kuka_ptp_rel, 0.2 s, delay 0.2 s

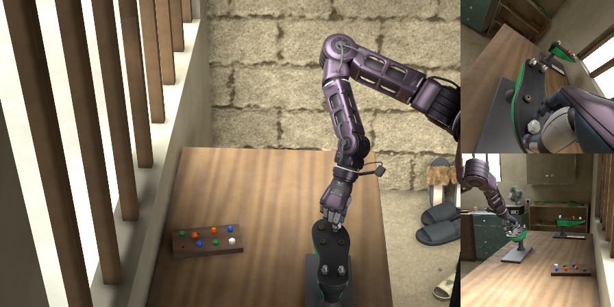R joints 129 58 -148 136 47 -39 70, 414 -166 167, 0 0 -100, 90 43 0, 13, tips 13 22 104, 13 57 106, 5 37 61, -8 34 54, -18 33 49. Torso joints 674. Base. Camera 1427 904 1451, -44 -68 -59, -83 56 -3

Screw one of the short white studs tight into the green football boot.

PTP_REL {A1 -3.63, A2 1.90, A3 5.05, A4 -5.17, A5 25.78, A6 -0.12, A7 -36.55}
GRIP(12.5)
SET_middle({middle_x -0.1, middle_y -0.2, middle_z 1.0})
